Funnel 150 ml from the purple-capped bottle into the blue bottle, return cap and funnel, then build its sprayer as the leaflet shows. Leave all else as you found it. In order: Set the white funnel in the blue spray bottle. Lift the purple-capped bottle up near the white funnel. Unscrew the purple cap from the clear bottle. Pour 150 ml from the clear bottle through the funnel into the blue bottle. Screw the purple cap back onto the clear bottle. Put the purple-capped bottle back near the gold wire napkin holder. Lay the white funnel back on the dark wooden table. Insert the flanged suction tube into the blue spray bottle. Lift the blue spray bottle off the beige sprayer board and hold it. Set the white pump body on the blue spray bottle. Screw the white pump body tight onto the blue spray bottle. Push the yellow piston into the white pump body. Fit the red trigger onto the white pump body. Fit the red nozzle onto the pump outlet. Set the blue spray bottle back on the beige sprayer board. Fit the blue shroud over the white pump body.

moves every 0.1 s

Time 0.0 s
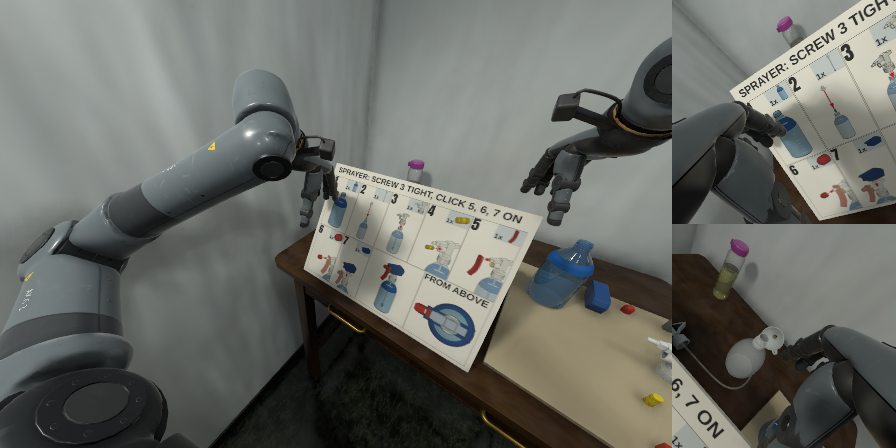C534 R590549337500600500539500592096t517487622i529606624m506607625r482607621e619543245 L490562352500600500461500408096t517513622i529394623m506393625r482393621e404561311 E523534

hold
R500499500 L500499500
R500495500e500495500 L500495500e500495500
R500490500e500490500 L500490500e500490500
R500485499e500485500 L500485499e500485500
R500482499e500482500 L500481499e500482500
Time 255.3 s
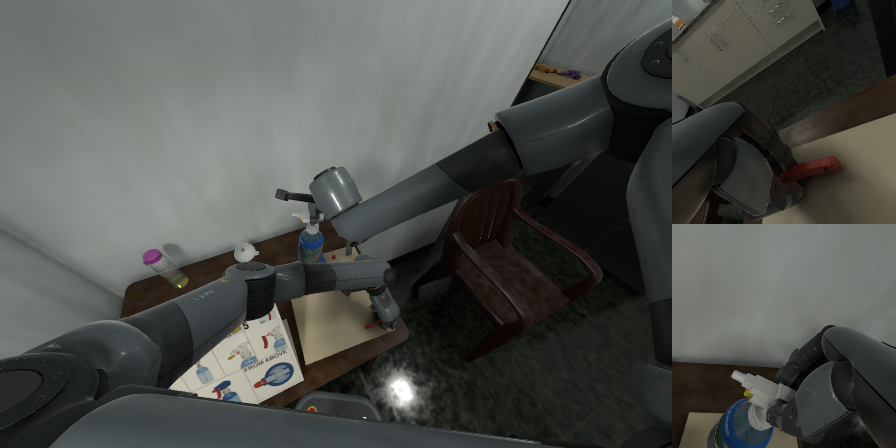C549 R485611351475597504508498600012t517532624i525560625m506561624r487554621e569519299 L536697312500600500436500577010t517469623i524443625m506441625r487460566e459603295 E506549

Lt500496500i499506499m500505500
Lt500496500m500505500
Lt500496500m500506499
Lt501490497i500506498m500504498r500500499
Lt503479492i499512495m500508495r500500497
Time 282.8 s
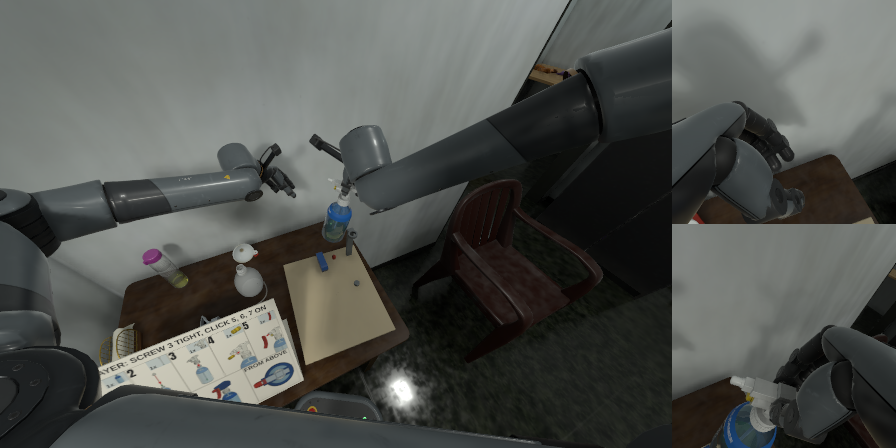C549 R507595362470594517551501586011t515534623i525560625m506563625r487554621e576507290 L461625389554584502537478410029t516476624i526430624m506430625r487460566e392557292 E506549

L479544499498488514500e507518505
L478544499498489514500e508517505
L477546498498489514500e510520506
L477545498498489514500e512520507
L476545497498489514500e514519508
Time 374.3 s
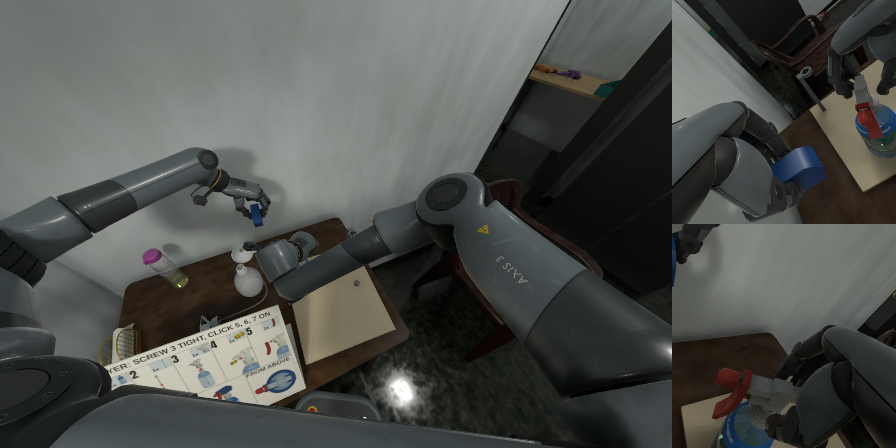C549 R470650348487598517547491588035t515522623i526573625m506574625r486568621e542561305 L435632372500600500407500463020t517471624i525435625m506434624r487458557e386565283 E506549

Rt502497501i500501500r499507500
Ri500499500m500499500
R501498499
R502487498
R502476497
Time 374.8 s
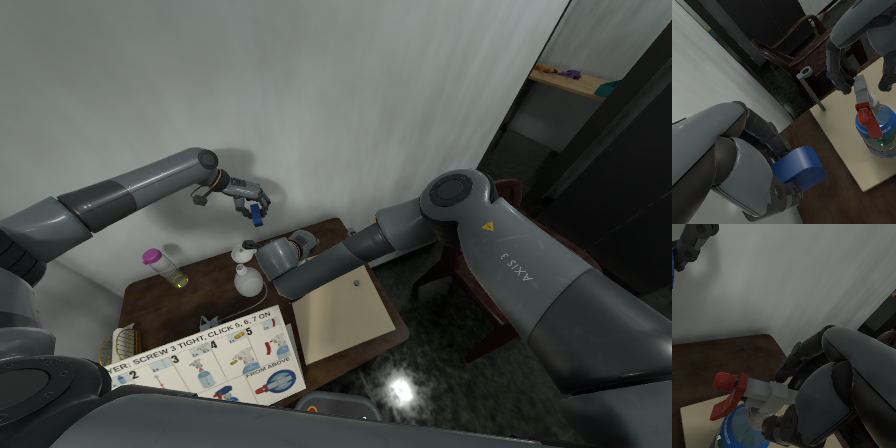C549 R471646347487598517547491588036t517520624i526573625m506573625r485573621e544559306 L435632372500600500407500463020t517471624i525435625m506434624r487458557e386565283 E506549

R503471496
R503472496e509481502
R502482498e504485501
Re501494500
hold
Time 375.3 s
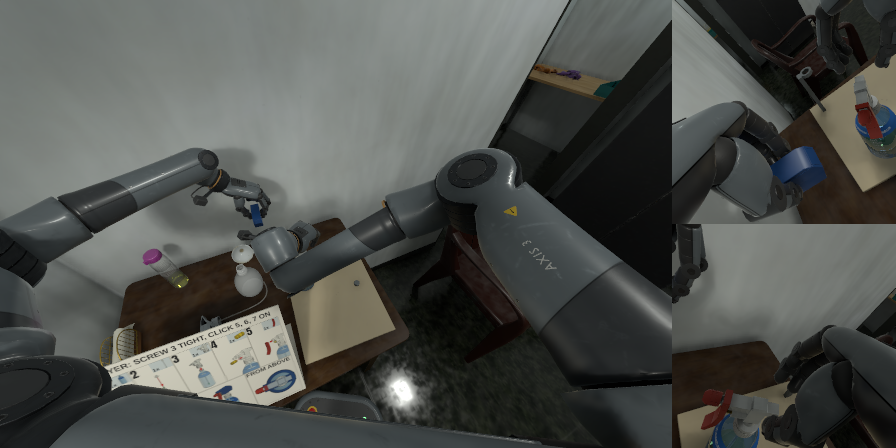C549 R472637346487598517547491588036t517520624i526573625m506573625r485573621e547552307 L435632372500600500407500463020t517471624i525435625m506434624r487458557e386565283 E506549

hold
hold
R507491502500496500500 L509493501500498500500
R515480505500492500500 L518486502500496500500
R526470510500488500500 L525484501500490500500
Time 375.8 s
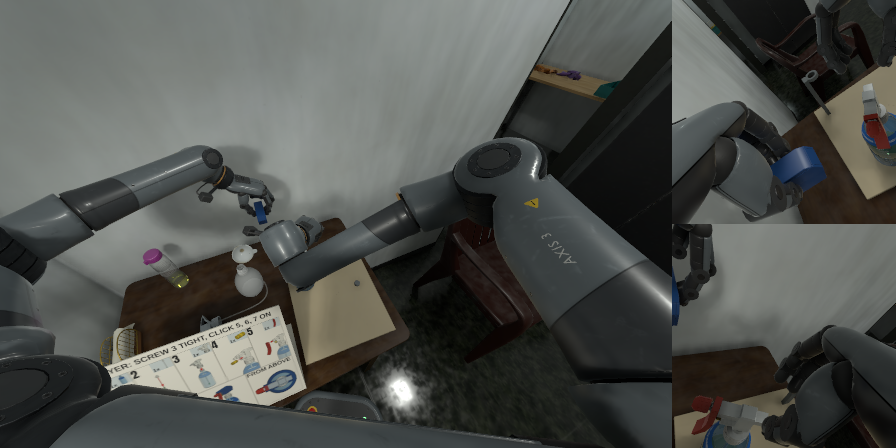C549 R476632347486598516540491591036t517520624i526573625m506573625r485573621e552549307 L440629373500600500409500458020t517471624i525435625m506434624r487458557e387564284 E506549

R534464513499484500500 L527485498500485500500
R538462514499483500500e554464489 L526489495500482500500
R539462514500483500500e553465483 L524492492501482499500
R538463515500482500500e552470478 L522496489501482499500
R536465515500483500500 L520500487500482499500
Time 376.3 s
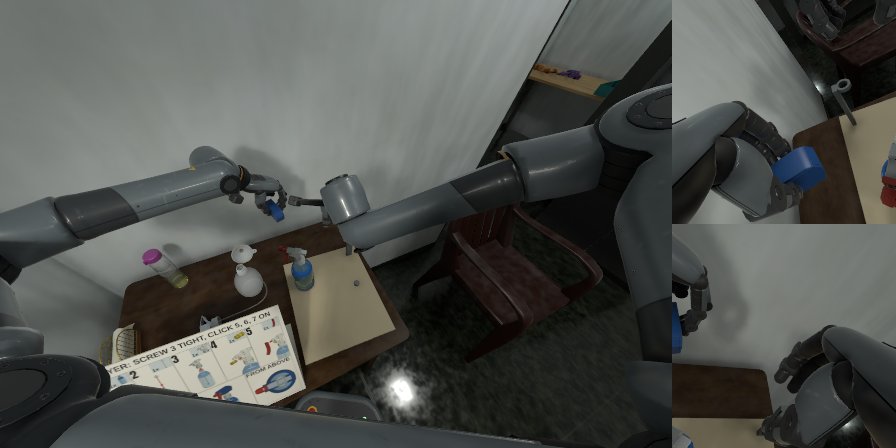C549 R496611355482598511508491599036t517520624i526573625m506573625r485573621e579532301 L453625369500600500427500431020t517471624i525435625m506434624r487458557e384560281 E506549

R529473512499487500500 L520504485500482499500
R521481508499491500500 L519507484500482499500e498504496
R510490504500495500500 L517509483500482499500e499510496
L515510482500482500500e500516496
L514512480500482500500e501517497
